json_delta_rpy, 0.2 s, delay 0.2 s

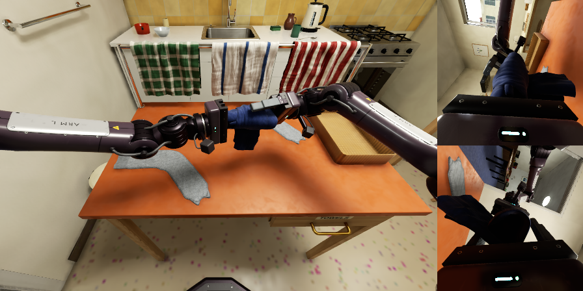R 521 -86 1072, -31 95 0, -42 -14 90, 88. L 521 -86 1072, 31 -95 0, -4 -1 -100, 6. Base. Head 0 46. Camera 137 -1 1356, 69 0 -72, 0 -100 0

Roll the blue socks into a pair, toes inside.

{"right": {"position": {"x": -0.2, "y": -0.1, "z": 0.0}, "rotation": {"roll": -2.2, "pitch": 7.0, "yaw": -0.2}, "grip": 0.72}, "left": {"grip": 0.04}}
